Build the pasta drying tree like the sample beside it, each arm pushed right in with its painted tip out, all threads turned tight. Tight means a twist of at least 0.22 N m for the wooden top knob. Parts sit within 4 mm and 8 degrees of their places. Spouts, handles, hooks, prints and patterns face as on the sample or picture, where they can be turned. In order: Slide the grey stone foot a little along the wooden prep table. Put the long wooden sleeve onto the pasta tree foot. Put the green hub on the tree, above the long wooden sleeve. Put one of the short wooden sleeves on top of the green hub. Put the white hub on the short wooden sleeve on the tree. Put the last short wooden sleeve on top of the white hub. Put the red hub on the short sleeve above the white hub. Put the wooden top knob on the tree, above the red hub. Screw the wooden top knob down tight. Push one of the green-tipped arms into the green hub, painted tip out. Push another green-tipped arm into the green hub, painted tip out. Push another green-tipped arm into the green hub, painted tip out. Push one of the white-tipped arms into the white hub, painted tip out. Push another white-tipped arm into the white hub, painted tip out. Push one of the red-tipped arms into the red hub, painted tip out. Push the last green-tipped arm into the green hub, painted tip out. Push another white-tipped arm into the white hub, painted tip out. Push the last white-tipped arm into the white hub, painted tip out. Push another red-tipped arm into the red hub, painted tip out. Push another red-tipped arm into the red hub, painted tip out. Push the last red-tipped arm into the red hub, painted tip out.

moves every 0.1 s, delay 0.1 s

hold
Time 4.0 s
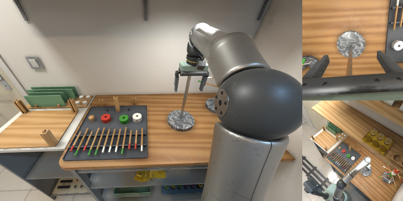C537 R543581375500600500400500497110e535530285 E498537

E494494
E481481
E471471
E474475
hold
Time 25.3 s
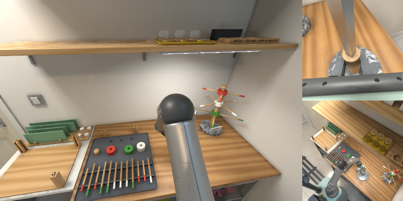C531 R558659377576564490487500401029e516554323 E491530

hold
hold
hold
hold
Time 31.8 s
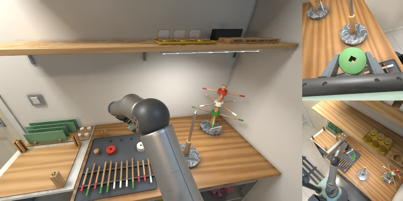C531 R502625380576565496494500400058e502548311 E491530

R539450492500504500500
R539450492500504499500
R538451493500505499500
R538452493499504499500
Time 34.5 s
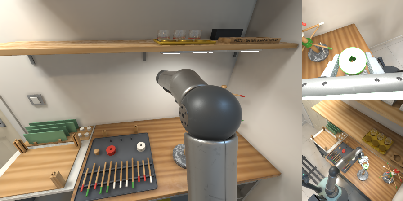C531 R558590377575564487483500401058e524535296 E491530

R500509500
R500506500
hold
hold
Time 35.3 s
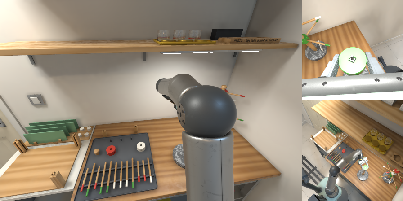C531 R558604377576564487483500401058e523537299 E491530

R500545500
R500546500
R500546500
R500545500
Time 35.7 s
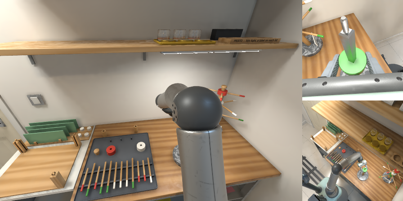C531 R558622377576564487483500401058e522540304 E491530

R500543500
R500540500
R500529500
R500517500
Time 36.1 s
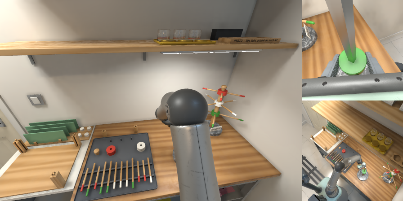C531 R558641376576564487483500401058e520546314 E491530

R500507500
hold
hold
R500500500500500500520
hold
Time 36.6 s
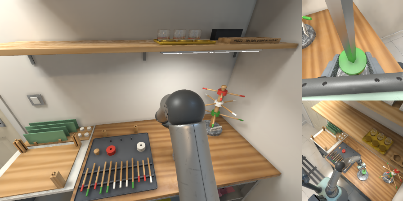C531 R558643377575564487483500401058e519547315 E491530

hold
hold
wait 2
R490492501
R481485503
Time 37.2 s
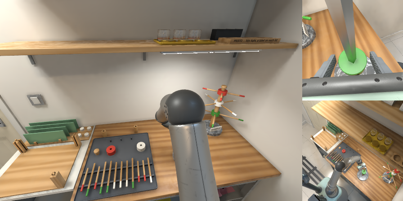C531 R558643377575564487483500401078e519547315 E491530

R476489506500499501500
R474497510499498501500
R464505517498492504500
R452511523498485508473
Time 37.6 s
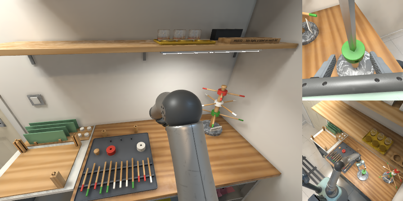C531 R548639379575565488485500401078e516547315 E491530

R449512526498479510500
R448512527498474510500
R448511526499471509500
R448510527501470508500
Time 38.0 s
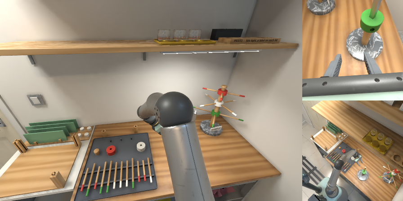C531 R526644390566575508516496401051e513549316 E491530

R450510529502469506500
R450511531503469503500
R453514533505469500500
R455517534506470498500
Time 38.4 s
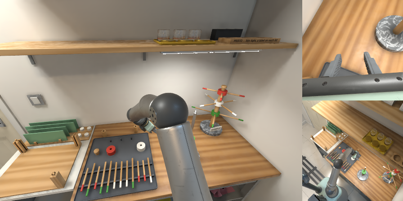C531 R500649405547579540563501423051e508551318 E491530

R456519534507470496500
R456520535509471495500
R456520534509475494500
R457520532508481494500
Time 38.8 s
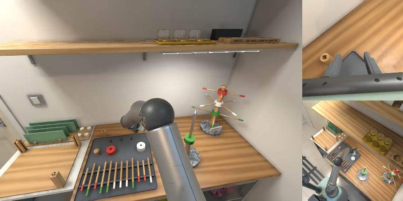C531 R481658420529570565590502457051e498560323 E491530

R466518525505488496500
R478513517503495499500
R491506509
R498502503501499500500
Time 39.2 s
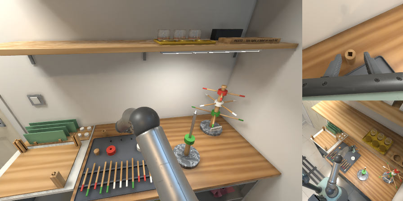C531 R468664430522565573596500471051e492569328 E491530

hold
R500500500500500500500
hold
hold
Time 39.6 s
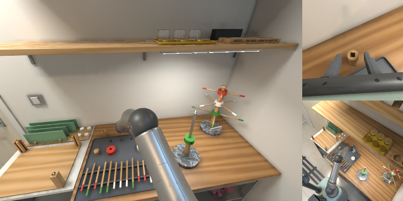C531 R467665430521564574596500472051e492569328 E491530

hold
hold
R502510506
R503520511
R504522513
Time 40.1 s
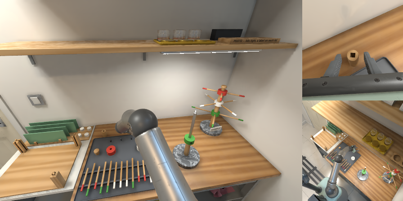C531 R468668432522564573596500472051e492571329 E491530

R503518510
R502511506
hold
hold
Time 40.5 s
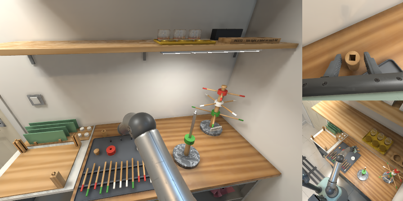C531 R469674436522564573596500472051e491577333 E491530

R500500500500500500460
R500500500500500500460
R500500500500500500460
R500500500500500500490
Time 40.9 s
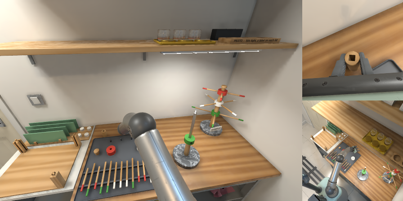C531 R469674436522564573596500472029e490577333 E491530

R500500500500500500490
R500500499500500500490
hold
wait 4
R500488500
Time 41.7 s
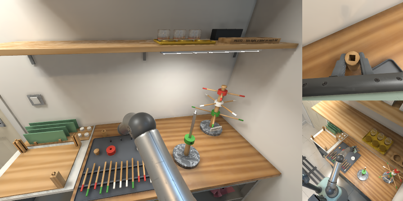C531 R469674435522564573596500472029e490577333 E491530

R501476500
R506473497e512481494
R513474493500501500500e514477491
R522466487
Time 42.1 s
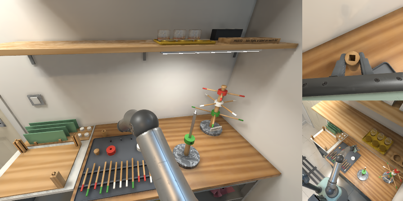C531 R470666435522564574596500472029e493572331 E491530

R529458482500502500500
R534455480499504500500
R535455479499505500500
R535454479499506500500
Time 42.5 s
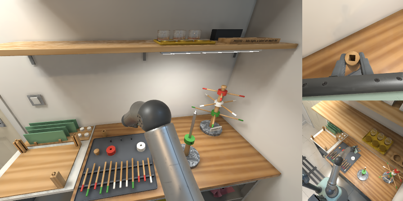C531 R482649428524564573595500469029e502557321 E491530

R535454479499506500500
R536454479499506500500
R536454478500506500500
R536455478500506500500
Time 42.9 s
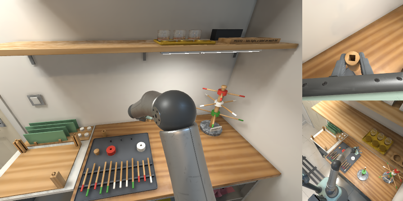C531 R500626417530565570592501460029e515540303 E491530

R535455478500506499500
R535454478500505499500
R536455477500505500500
R536455478500506500500
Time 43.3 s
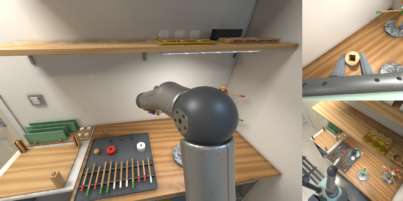C531 R516605407536565567588500452029e524532286 E491530

R536455479500505500500
R535456479500504500500
R534459480500503500500
R527468484500502499500
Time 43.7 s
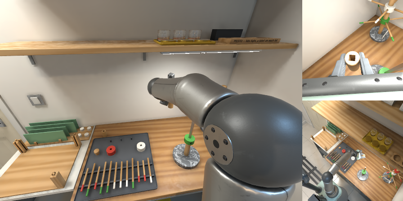C531 R531586397540565565585501447029e529529271 E491530

R518479489
R509490495
hold
hold
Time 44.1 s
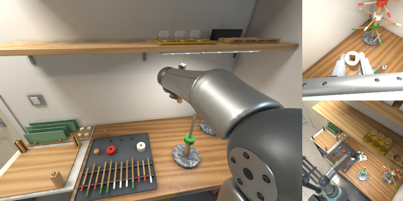C531 R538578393542564564584500446029e530528267 E491530

R499500500
R501500498
R512500491500501500500
R524500483
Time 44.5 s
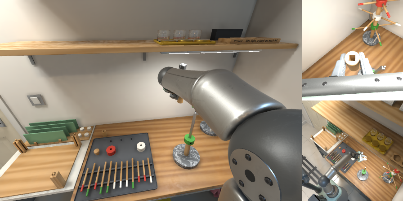C531 R539578392542564564584500446029e530528266 E491530

R532501477500501501500
R535503475
R529505480
R519507486
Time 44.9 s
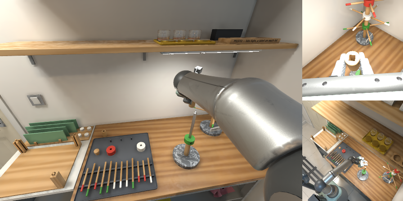C530 R554579381542564564583501444029e532528255 E491530

R509511494
R503513498
R500513500
R499512500
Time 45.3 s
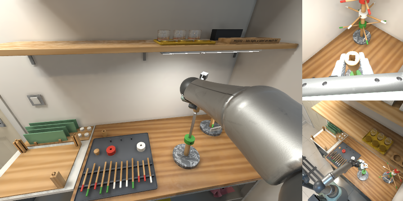C531 R557584379542565564583500444029e533528253 E491530

R499510500
R500509501
R500506500
hold
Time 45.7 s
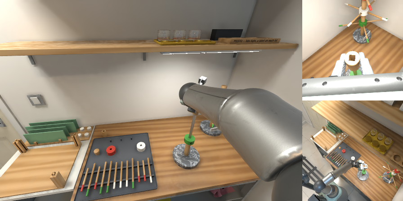C531 R557588380542565564583500444029e532528255 E491530

hold
hold
R500514500
R500530500
R500542500
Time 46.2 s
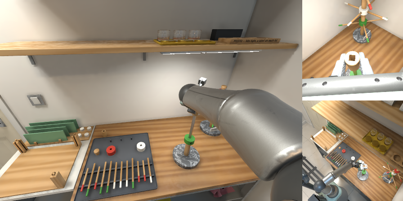C531 R557591380542564564583501444029e532528255 E491530

R500547500
R500549500
R500548500
R500546500
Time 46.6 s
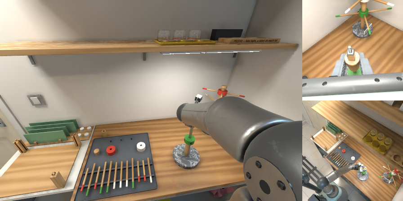C531 R557613380542564564583500444029e531528267 E491530

R500543500
R500531500
R500518500
R500507499
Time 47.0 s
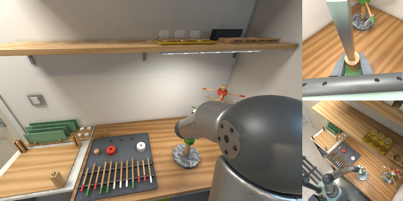C531 R556629380542565564583500444029e531529276 E491530

hold
R500500500
hold
R500500500500500500523
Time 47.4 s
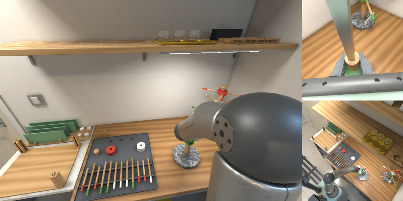C531 R557631380542565564583500444029e531530277 E491530

hold
hold
hold
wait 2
R494490490
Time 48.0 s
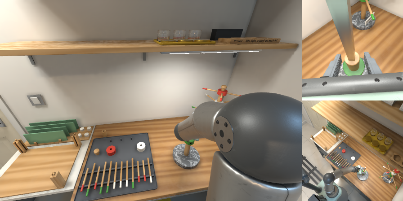C531 R557631380542564564583500444052e531530277 E491530

R485482481
R474485480
R463495487500500500526
R452509495
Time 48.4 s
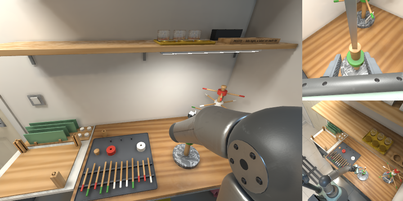C531 R548625373542564564583501444052e531528268 E491530

R444522502
R442531510499499500500
R444534513
R446537515500499500500
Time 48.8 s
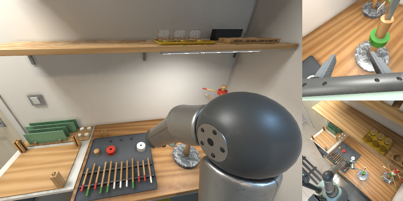C531 R520637375542565564583500445078e523532285 E491530

R447538517500498500500
R448538518
R449539518501499500500
R450540518500498500500
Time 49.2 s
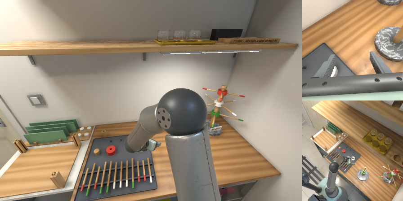C531 R500652382541564564584500446078e514540302 E491530

R453538517
R464530514
R476522511
R489511506
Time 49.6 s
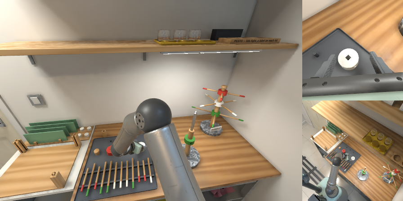C531 R482668389541564565585499447078e500555318 E491530

hold
hold
hold
hold
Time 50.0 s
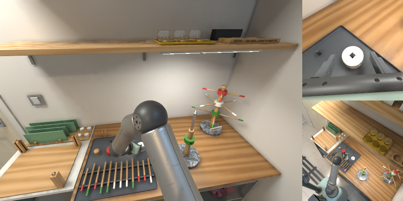C531 R480669390540564565585500447078e498558320 E491530

hold
hold
R500499500
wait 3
R503510505e501508508
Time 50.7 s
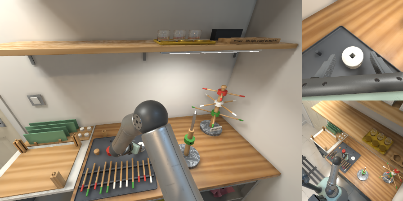C531 R480669390540565565585500447078e498557320 E491530

R506520511e500515515
R507522513
R506518510
R504511505
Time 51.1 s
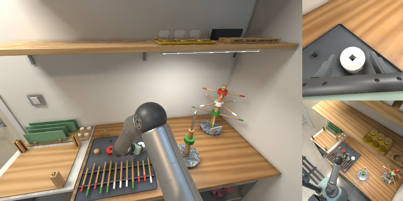C531 R482676394540564565585500447078e498562325 E491530

hold
hold
R500500500500500500460
R500500501500500500460
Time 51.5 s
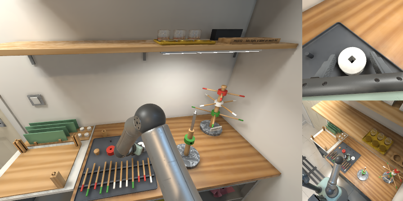C531 R483678395540565565585500447078e497564327 E491530

R500500500500500500460
R500500500500500500490
R500500500500500500490
R500500500500500500490
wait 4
R501489500
R503478499
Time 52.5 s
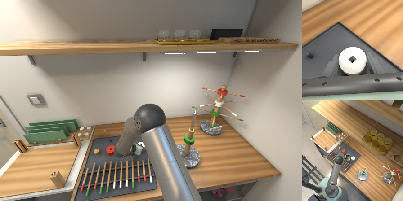C531 R483678395540565565585500447058e498563326 E491530

R510467497500502501500
R518460496499504501500
R525451494498509502500
R529446492497514503500
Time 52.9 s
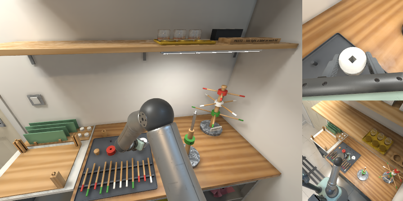C531 R489662394542566562583500444058e506551316 E491530

R532444490497518502500
R533444490497520502500
R533444490498520501500
R533444489498520500500
